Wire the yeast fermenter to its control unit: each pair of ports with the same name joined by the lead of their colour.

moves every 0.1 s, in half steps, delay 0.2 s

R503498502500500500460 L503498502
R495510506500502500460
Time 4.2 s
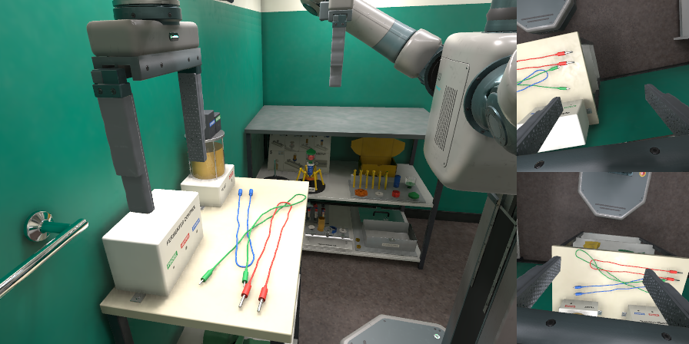C524 R546528442500600500475500403128e551474525 L474540337500600500476500403128e545465289

R480526513499506502460
R465548523498514503460
R453560529495526504460
R445570533495534504471
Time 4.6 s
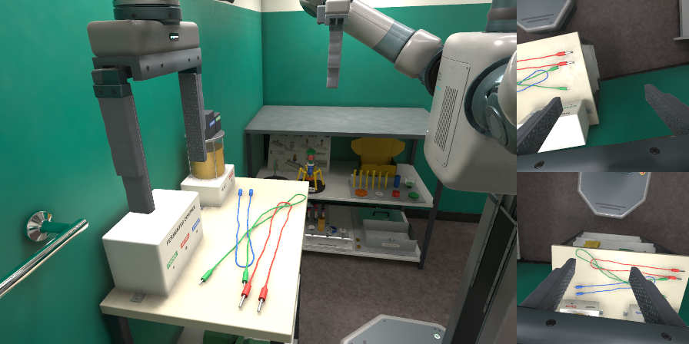C524 R543532444499600499472499404054e550478527 L474540336500600500476500403128e545465289

R441576535494540505500e501554541
R438580536495542506500e503552540
R438580536494544508500e505550536
R435578536494544508500
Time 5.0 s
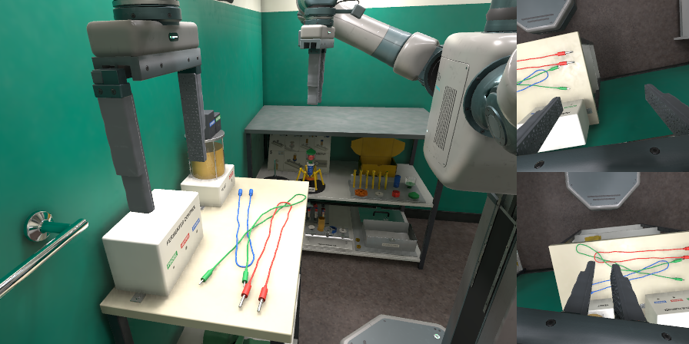C524 R532545449497600496451495413025e550487534 L474540337500600500476500403128e545465289

R437580537494544508500
R435580539496542509500
R437580537496542509500
R434578538498542509500
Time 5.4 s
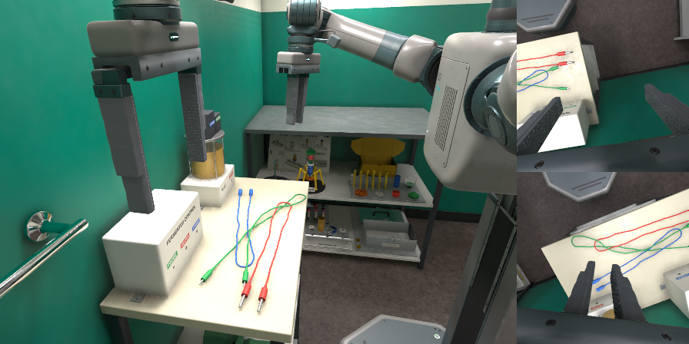C524 R519561456491599495428490431025e551497540 L474540337500600500476500403128e545465289

R434578538498544509500
R435578539498544509500e496548509
R437580537497544510500e497546510
R437580540499542512500
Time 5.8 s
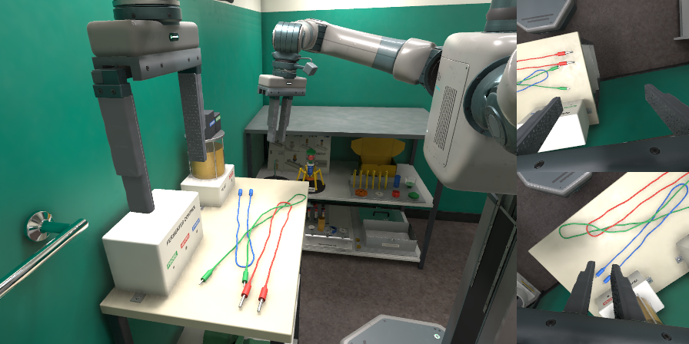C524 R509574462486599496414486450025e550506543 L474540337500600500476500403128e545465289

R435580539500542510500
R438578539500542510500
R441576535501542508500
R449572531501538508500
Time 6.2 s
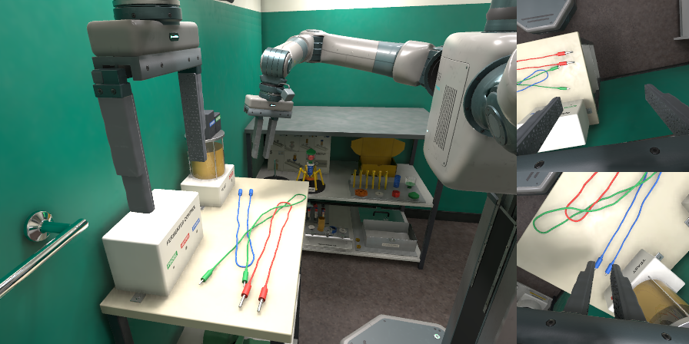C524 R495590470480598501405480477025e549514544 L474540337500600500476500403128e545465289

R455566526501534508500
R464558521501526508500
R474552515501518506500
R486540509500510503500
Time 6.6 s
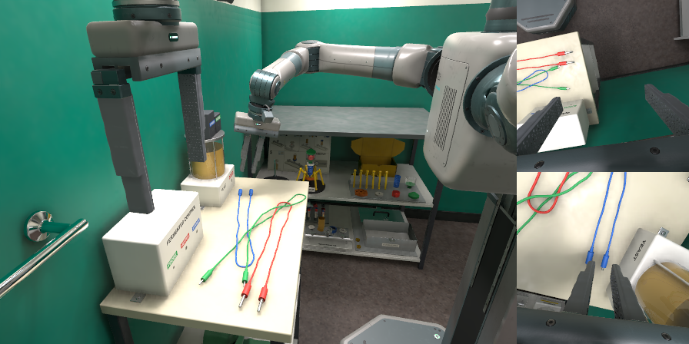C524 R488601474477597506403477495025e547522542 L474540337500600500476500403128e545465289

hold
R499506502
hold
hold
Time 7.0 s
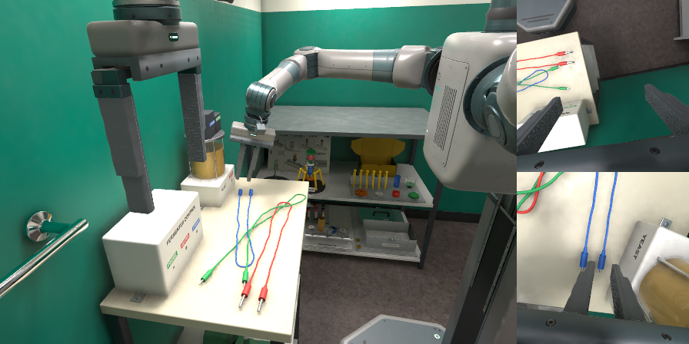C524 R486606475476597507403476499025e546526541 L474540337500600500476500403128e545465289

hold
hold
hold
R504496501
R506496502
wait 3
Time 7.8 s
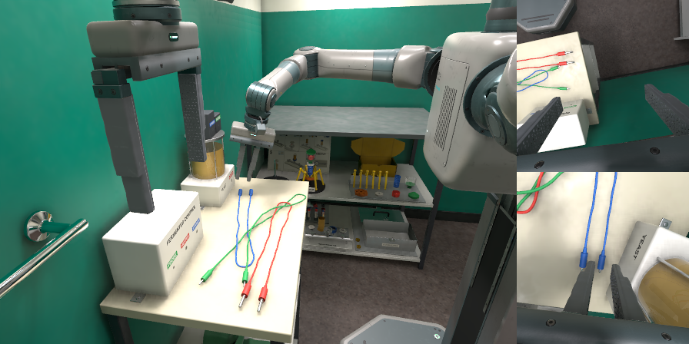C524 R486606475476597507403476499025e546525541 L474540337500600500476500403128e545465289

R496524505500502500500e495508496
R491548508500504500500
R488564509
R487560508
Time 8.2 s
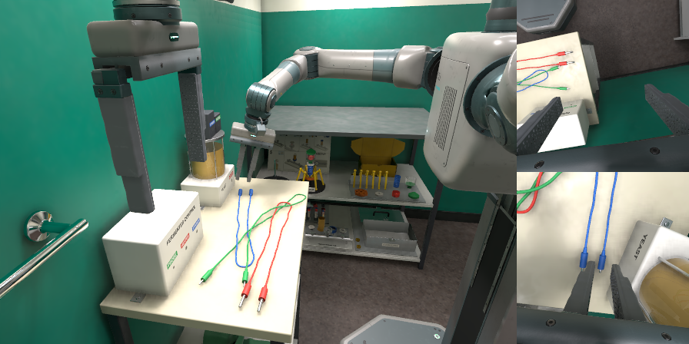C524 R485609475476597507403476500025e546527541 L474540337500600500476500403128e545465289

R492550504
R495534504
R499520502
hold
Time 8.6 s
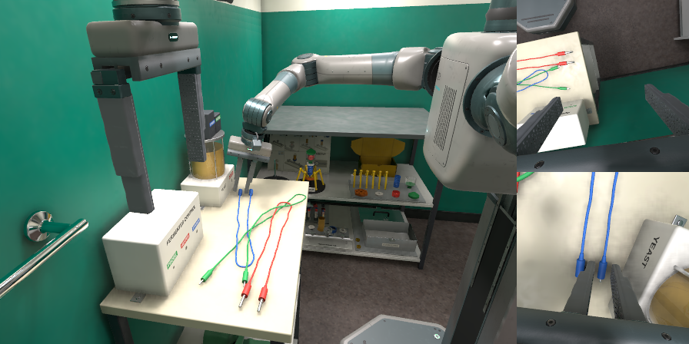C524 R483619476477597507403477501025e545532540 L474540337500600500476500403128e545465289

R500504503499500502475
hold
hold
hold
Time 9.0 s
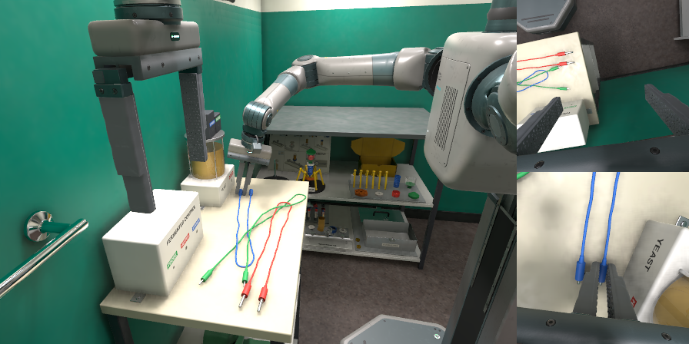C524 R483620476476597507403476501011e545533540 L474540337500600500476500403128e545465289

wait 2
R505484496500496500500
R510464490500492500500
R517450475500480500500
R520450457501470498500
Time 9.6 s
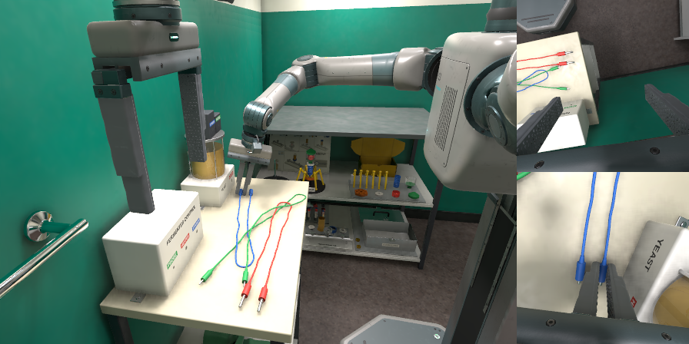C524 R483618475476597507403476499011e545532540 L474540337500600500476500403128e545465289

R519462439501462498500
R514472425500456497500
R510482417500454497500
R507488415500454497500 L502498501
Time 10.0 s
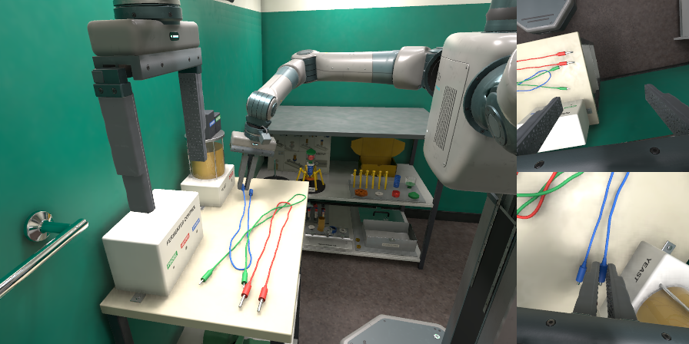C524 R486611466476597502405477478011e543528537 L474540337500600500476500403128e545465289

R504492412500454497500
R502494414500454497500e465494446
R500494414500454500500
R497494415500454500500
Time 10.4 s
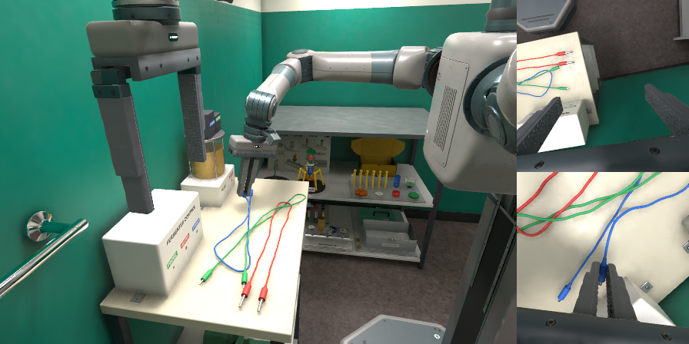C524 R486609450478598496415479453011e537527528 L474540337500600500476500403128e545465289

R494492415500454500500
R491492416501454498500
R490494417501454498500
R487494418501454498500
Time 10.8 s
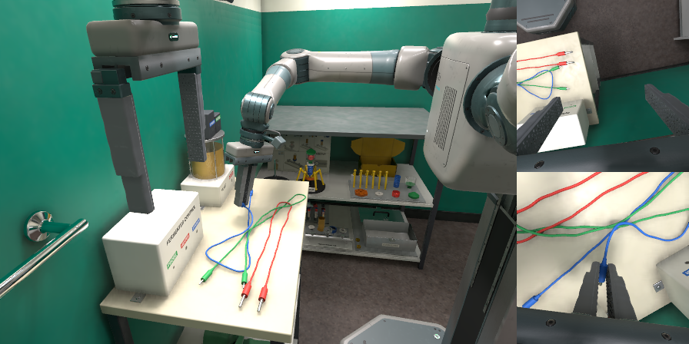C524 R485608435481598491431480430011e531526518 L474540337500600500476500403128e545465289

R483494420500454500500
R479494422500454500500
R474496428500458500500
R471500435502460501500
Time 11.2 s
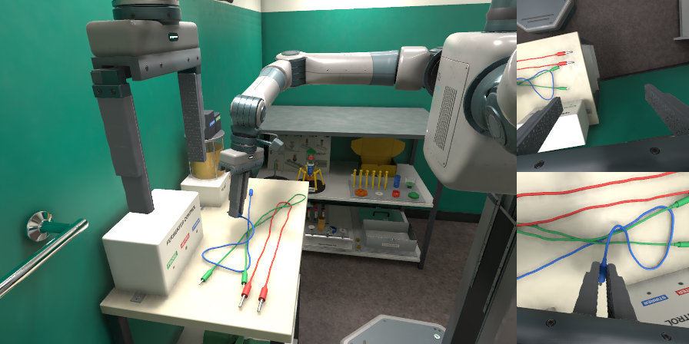C524 R482608421485598487453481414011e527527506 L474540336500600500476500403128e545465289

R467504450502464501500
R464508465502470501500
R462510481500478500500
R463512492499486502500
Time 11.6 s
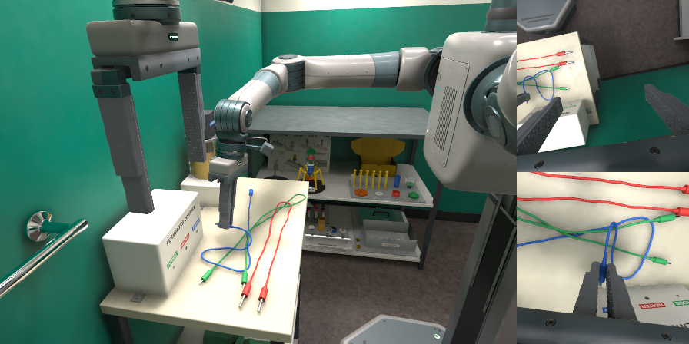C524 R476609411489598485474483405011e524529495 L474540336500600500476500403128e545465289

R477510500
R492504501
hold
hold
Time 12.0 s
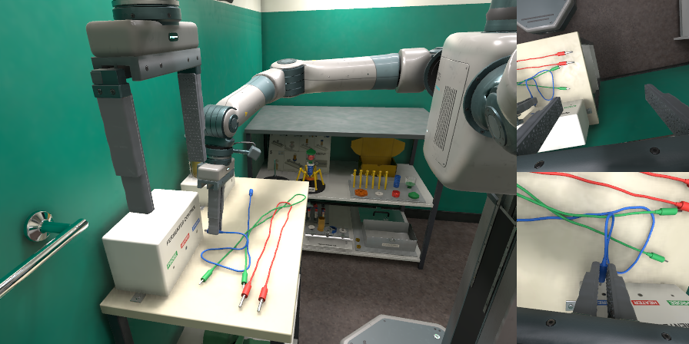C524 R471611410490598484480482404011e524531491 L474540337500600500476500403128e545464289

R494496495
R486494489
R483494490
R485496496
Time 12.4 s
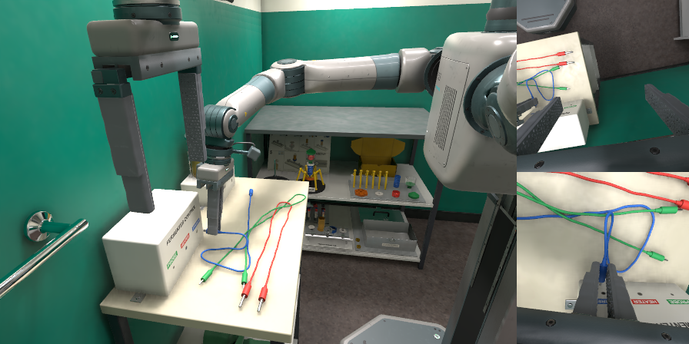C524 R470610409490598484480482404011e523531490 L474540337500600500476500403128e545465289

R488498503
R488498506
R485498506
R484498505
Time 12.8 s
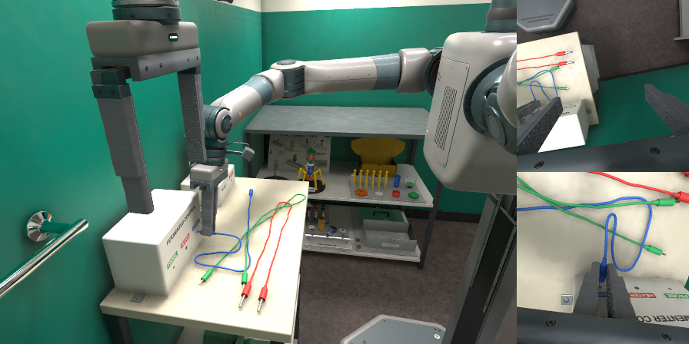C524 R467610408490598484480482404011e523532488 L474540337500600500476500403128e545465289

R485498504502500501500
hold
hold
hold
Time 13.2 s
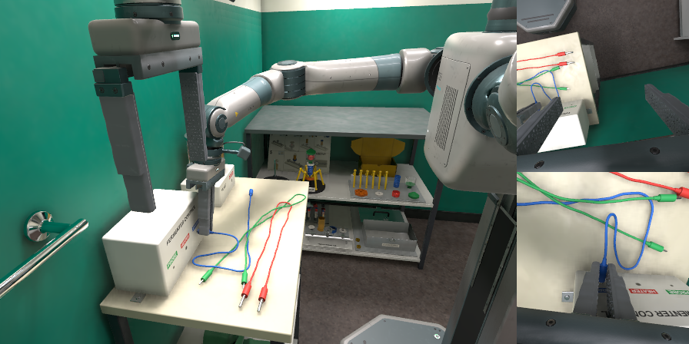C524 R466610409491598485480483403011e523532486 L475540337500600500476500403128e545465289

R482498507
R475498506
R475498506
hold
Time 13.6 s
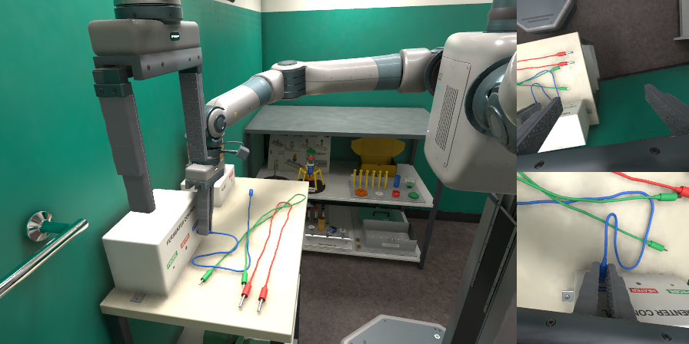C524 R465610409491598484480483403011e523532485 L474540337500600500476500403128e545465289

hold
hold
R493498502
R503498502
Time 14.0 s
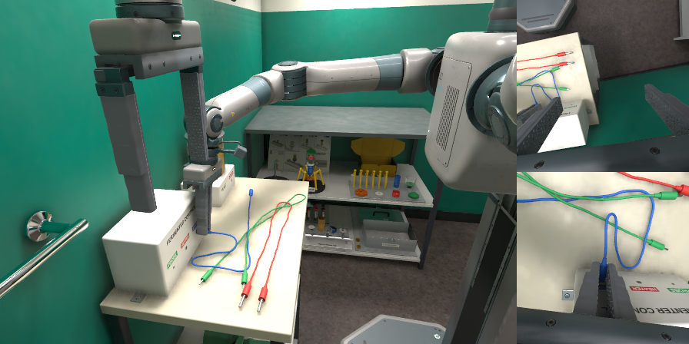C524 R464610409492599485480484403011e523533484 L475540337500600500476500403128e545465289

R506498502
hold
hold
hold
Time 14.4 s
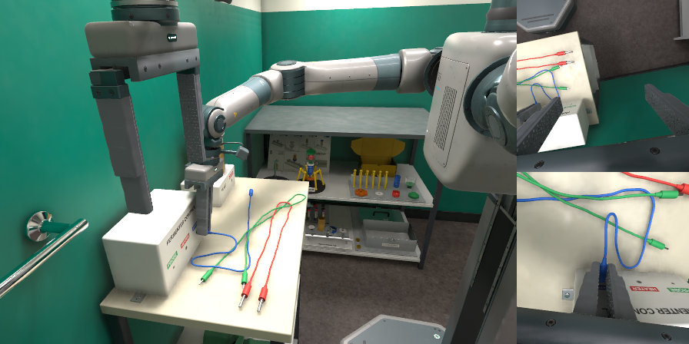C524 R464610409490598484480483404011e523532487 L474540337500600500476500403128e545465289

hold
R502498501500500500513
R503494502
R512480507500504500500
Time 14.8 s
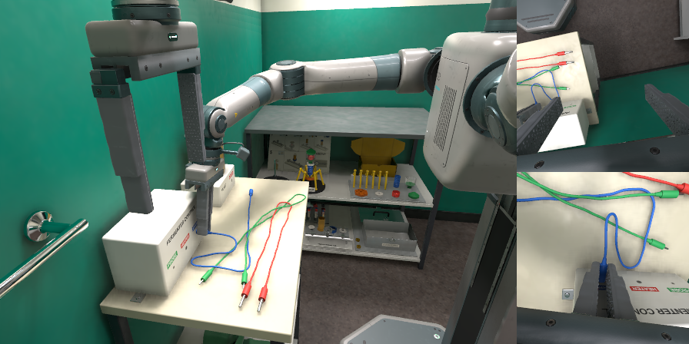C524 R464610409489598484480483404024e523532487 L474540336500600500476500403128e545465289

R525464514502510501500
R534456528503522502500
R536460542505532504500
R534470558506540505500
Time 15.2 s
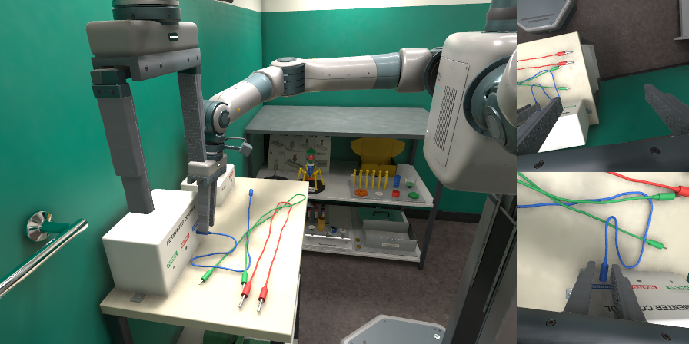C524 R468606411488598486475483405024e523528490 L474540337500600500476500403128e545465289

R532480567509542504500
R529486575509544504500
R528492579509546502500e511474541
R527494581509546502500e513474540
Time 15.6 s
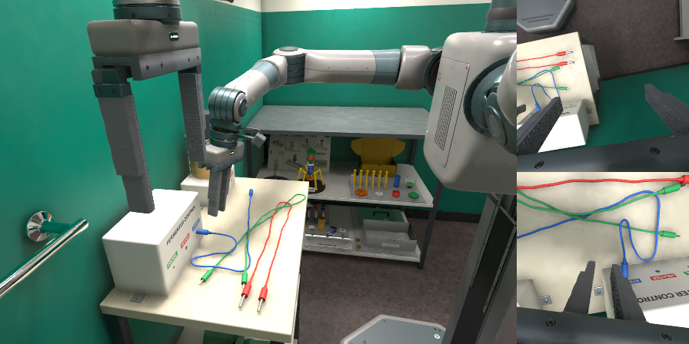C524 R473602422482598494452486413024e525522499 L474540337500600500476500403128e545465289

R527496581509546502500
R527498581510546503500
R528496579512546501500
R530496580510546500500
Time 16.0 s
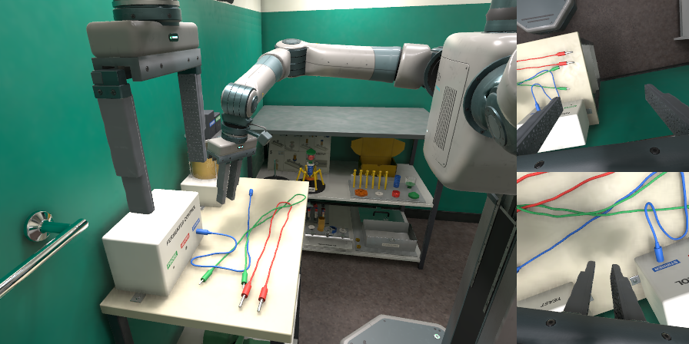C524 R477601436480598505430489429024e528517507 L474540337500600500476500403128e545465289

R530496580510544500500
R531496581510544500500
R530498580510546497500
R531498581510546497500
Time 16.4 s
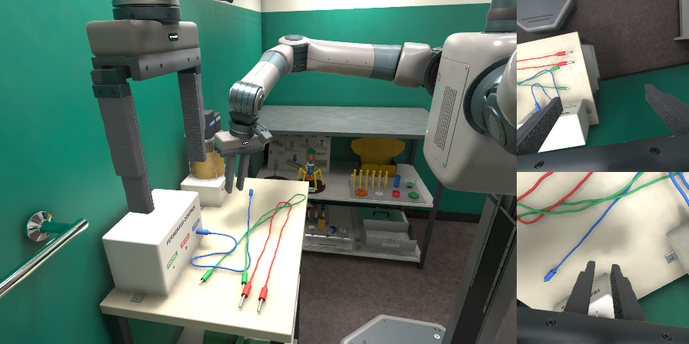C524 R482601450483597516413493451024e530515513 L474540337500600500476500403128e545465289

R531498579510546497500
R532498577510544497500
R532500574509542494500
R529506567509538494500
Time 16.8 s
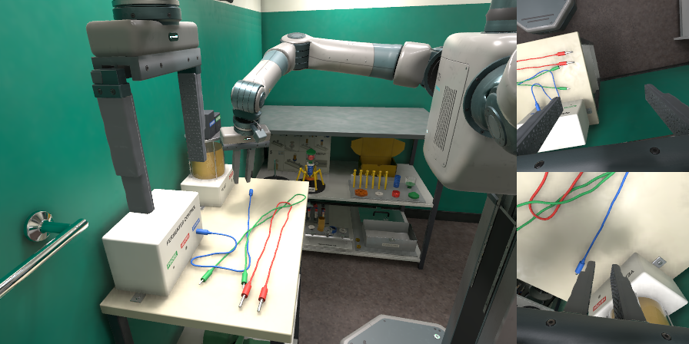C524 R487601463490596525403496476024e533514519 L474540337500600500476500403128e545465289

R524514558508534496500
R520526543505526496500
R514532531504518498500
R510524517501510498500
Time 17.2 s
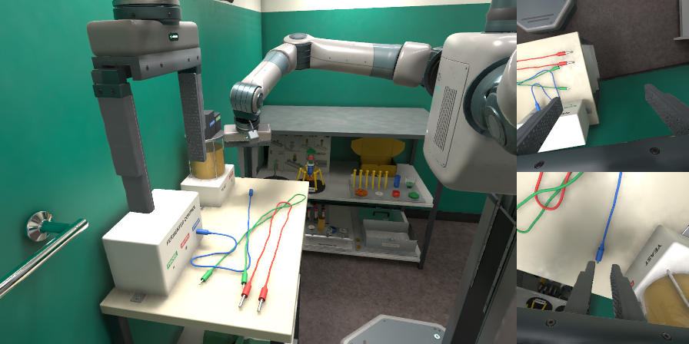C524 R491603474499595530400499498024e535516523 L474540337500600500476500403128e545465289

hold
hold
hold
R500524500500502500500e494510491
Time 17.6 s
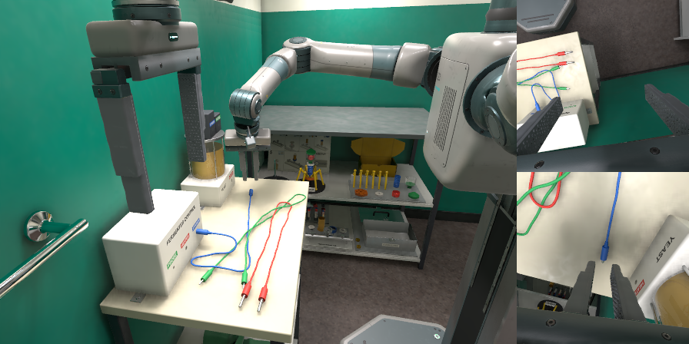C524 R492606476501595531400500502024e535518524 L474540337500600500476500403128e545465289

R500548500
R500564500500502500500
R501560498
R502548501
R503534500
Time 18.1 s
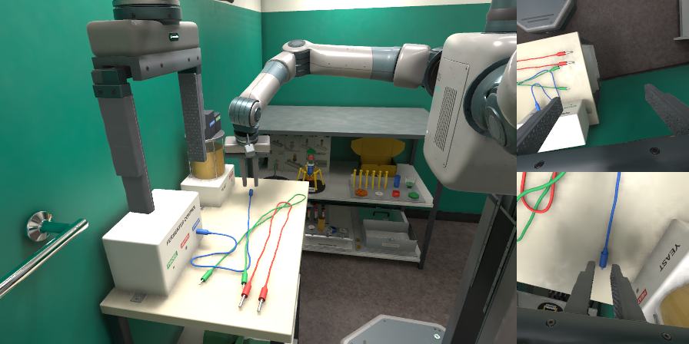C524 R492614476502595531400501503024e534523522 L474540337500600500476500403128e545465289

R503518502
hold
hold
hold
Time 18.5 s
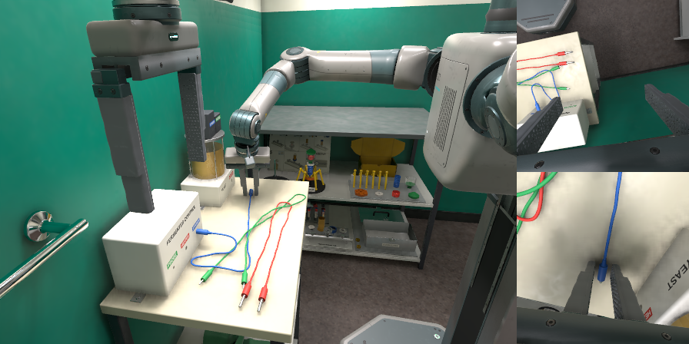C524 R492620476501595531400500503024e533525522 L474540337500600500476500403128e545465289

R502502501500500500475
hold
R504502501
hold
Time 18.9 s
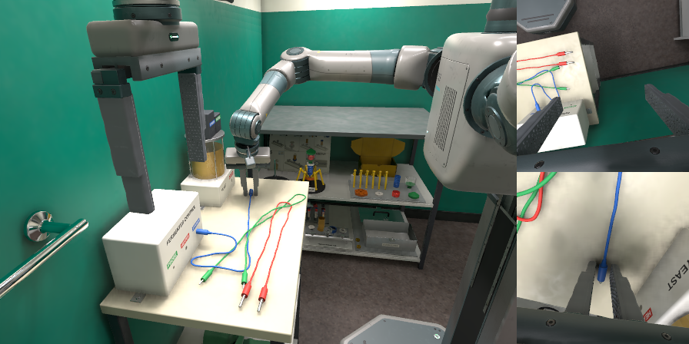C524 R491620476501595531400500503011e533525522 L474540337500600500476500403128e545465289

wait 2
R504482501500498500500
R504462501500492500500
R504444501500480500500
R506438499500470500500
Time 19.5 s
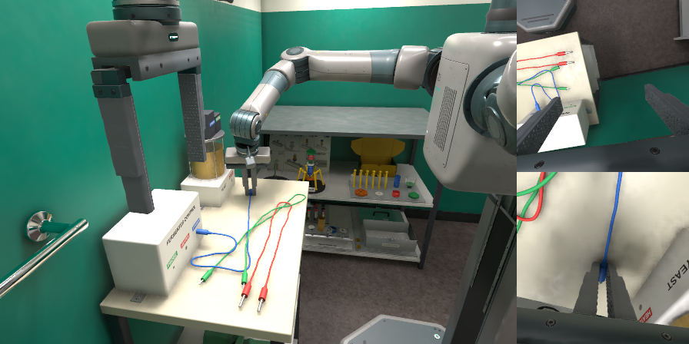C524 R492618476500595531400500502011e534524522 L474540337500600500476500403128e545465289

R508438496500460500500
R506434495500456500500
R506434492500454500500
R506432492500454500500
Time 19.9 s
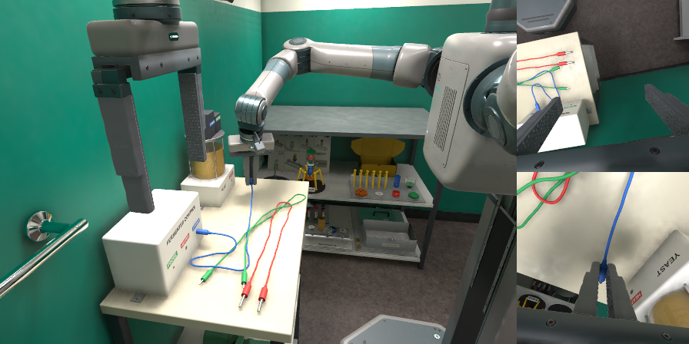C524 R492607475493595531402500480011e536516525 L474540337500600500476500403128e545465289

R504432491500454500500
R502432491501452498500
R499432492501452498500
R498434493500454500500
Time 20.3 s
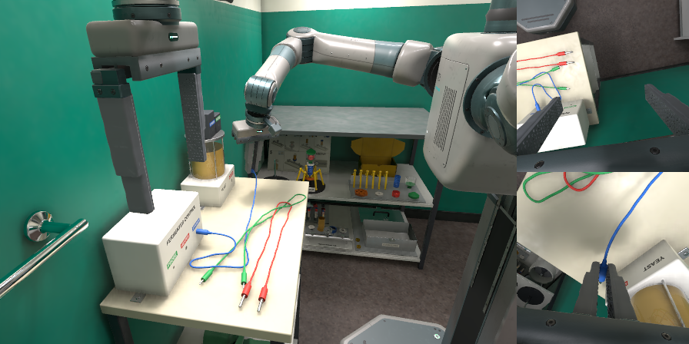C524 R493595473485595528412500453011e539508528 L474540337500600500476500403128e545465289

R493432492500454500500e519458514
R492434494500454500500e521460516
R488432493500454500500
R485434494498454499500
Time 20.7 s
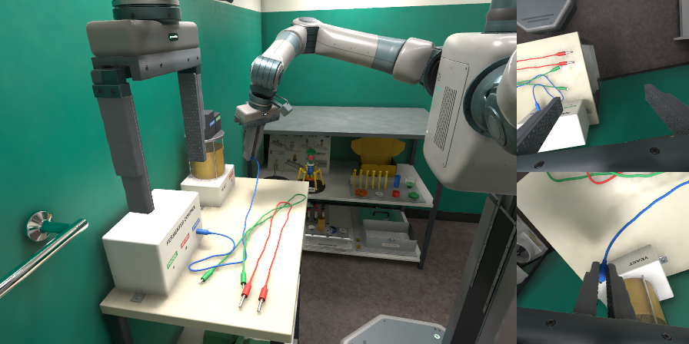C524 R491584471478595523429500430011e542501531 L474540337500600500476500403128e545465289

R482434494500454500500
R478436496500454500500
R472442497499454502500
R470452497500458500500
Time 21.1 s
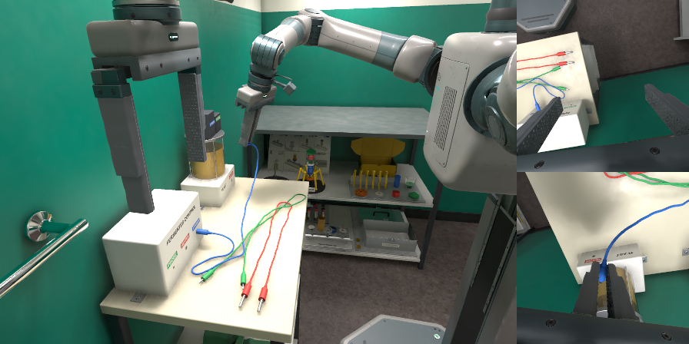C524 R488572470473595515452500412011e546496534 L474540337500600500476500403128e545465289

R467462500500462500500
R465474503500468500500
R464484505499478502500
R465492506499486502500
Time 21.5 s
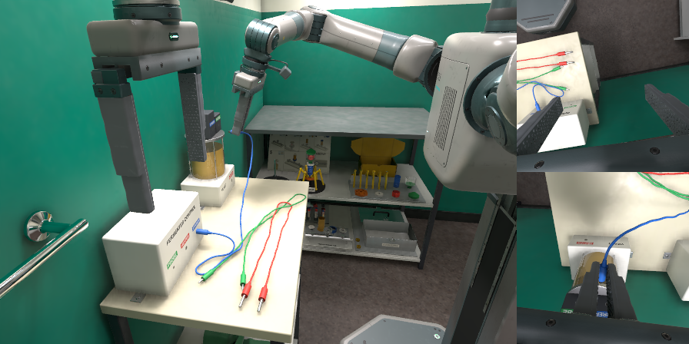C524 R482565470470595508474500403011e548495536 L474540337500600500476500403128e545465289

R476496505
hold
hold
R503498502
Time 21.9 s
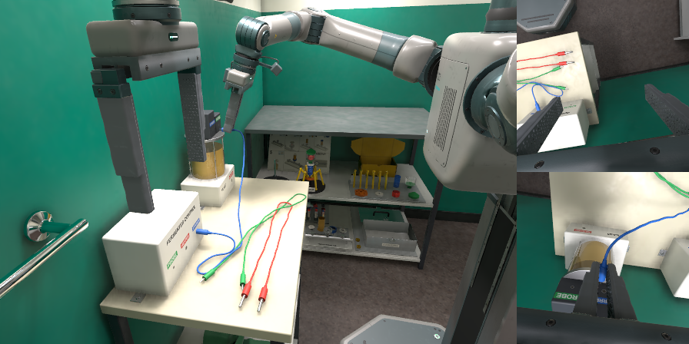C524 R477564470469595506480500402011e547496535 L474540337500600500476500403128e545465289

R503498502500498500500
hold
R503498502
R502498501
R496496495
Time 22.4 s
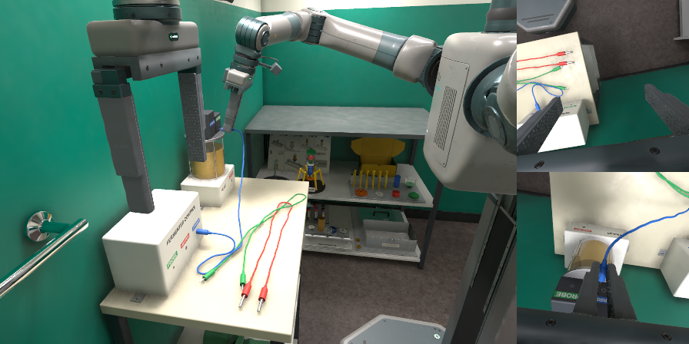C524 R477564470469595506481500402011e547496536 L474540337500600500476500403128e545465289

R488496489
R484496491
R485498496
R488498503
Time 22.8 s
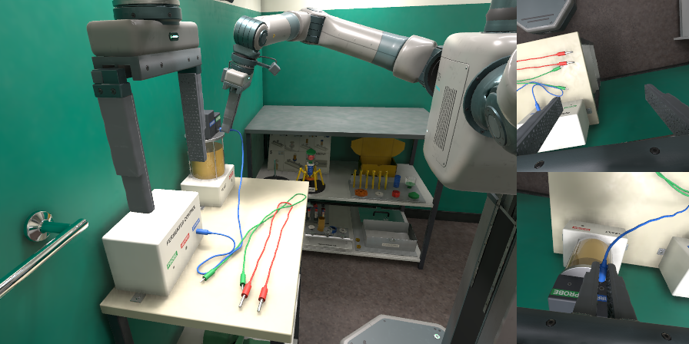C524 R475564469470595506481500402011e546496534 L474540337500600500476500403128e545465289

R488498506e494498491
R485498506
R481498506
R475498506
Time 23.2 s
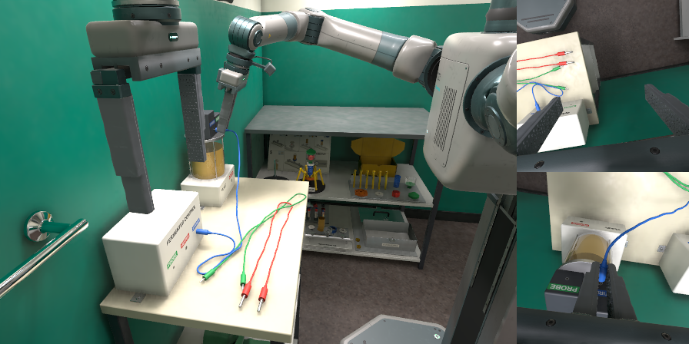C524 R472564469470595506481500402011e545496532 L474540337500600500476500403128e545465289

R472498507
R474498508
hold
hold
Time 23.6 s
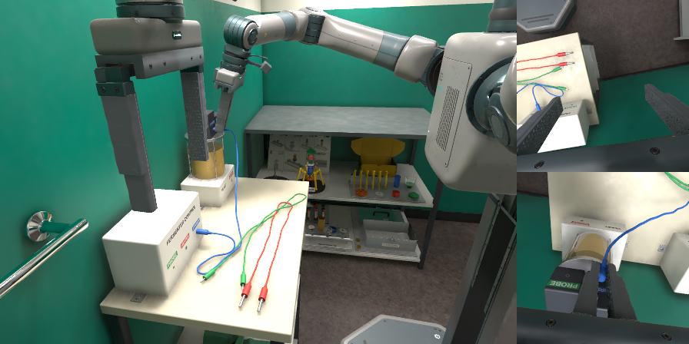C524 R470564470472596506481500402011e544496531 L475540337500600500476500403128e545465289

hold
R495500504
R503500502
R506500502
hold
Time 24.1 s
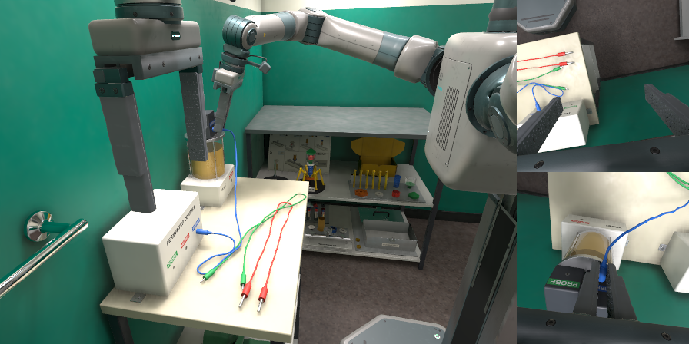C524 R470564470471595506481500402011e544496531 L474540337500600500476500403128e545465289

R504498501
hold
hold
hold
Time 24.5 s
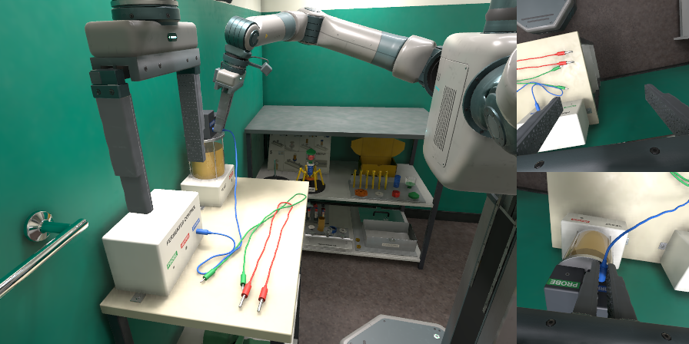C524 R470564470469595506481500402011e544496532 L474540337500600500476500403128e545465289

hold
R507498500
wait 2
R507498500500500500513
R508496499
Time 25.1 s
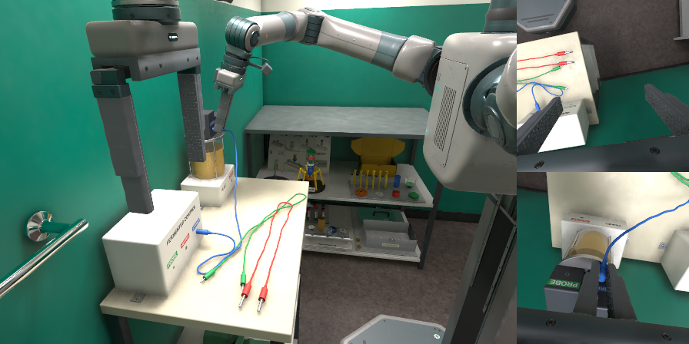C524 R470564470469595506481500402011e545496532 L474540337500600500476500403128e545465289

R518482489500496500500
R528468476500492500500
R537474451501480498500
R541490426501468498500
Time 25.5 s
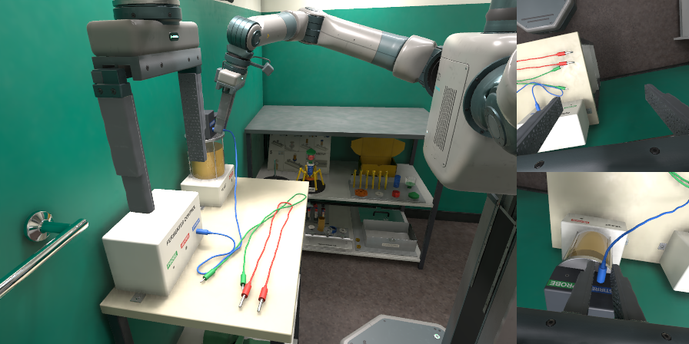C524 R472563468469595506482500402024e545495532 L474540337500600500476500403128e545465289

R540512407501460498500
R536528399501456498500
R533538397502456501500e467518455
R533542397502454501500
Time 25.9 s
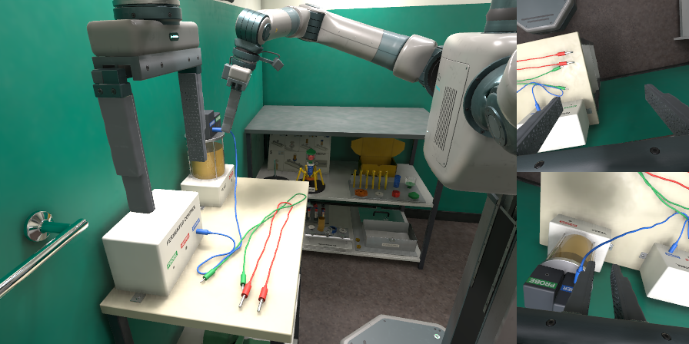C524 R478562455469595501501501400024e542495527 L474540336500600500476500403128e545465289

R531544396502454501500
R532544399500454500500
R530544397500454500500
R530544397500454500500
